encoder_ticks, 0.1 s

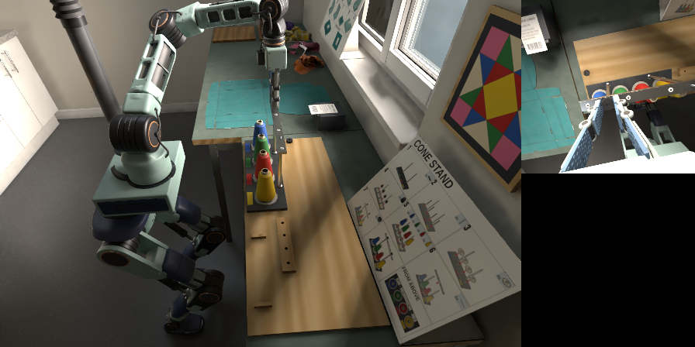R joints -81 61 -106 99 59 100 152, 436 186 250, 0 0 -100, 7 -100 0, 24. Torso joints 277. Base. Camera 352 -696 727, 2 74 -67, 100 -6 -3
1127,2745,840,3170,2715,3180,3772,24,277,0,0,2048

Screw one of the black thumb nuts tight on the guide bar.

1129,2750,836,3169,2715,3182,3797,22,277,0,0,2048
